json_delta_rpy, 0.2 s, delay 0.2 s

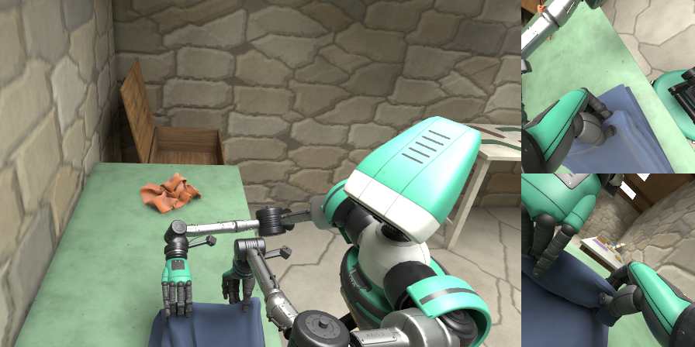R 537 -82 930, -2 51 -86, -3 86 51, 1, tips 21 42 122, 23 61 125, 5 56 126, -12 53 122, -28 88 109. L 376 -87 933, -3 36 -93, -9 93 36, 2, tips 13 -33 125, 22 -50 126, 2 -50 126, -13 -48 123, -27 -86 110. Base. Camera 569 657 1750, -22 -85 -47, -98 19 11

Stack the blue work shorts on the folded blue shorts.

{"right": {"position": {"x": -0.5, "y": -6.0, "z": -6.5}, "rotation": {"roll": 0.7, "pitch": 0.0, "yaw": 0.0}, "grip": 0.00}, "left": {"position": {"x": -0.4, "y": -6.2, "z": -6.8}, "grip": 0.00}}
